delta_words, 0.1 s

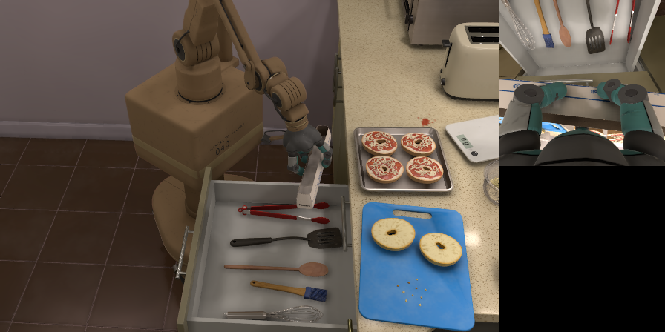R 133 1160 1269, 26 95 -18, 67 -5 74, 55, tips 0 -35 118, 30 17 118, -38 22 120. Camera 2094, -2 68 74, 100 3 0

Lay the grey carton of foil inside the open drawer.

R left 8 down 33 near 40 ccw 1 close 15t500507497i490494495m519489492
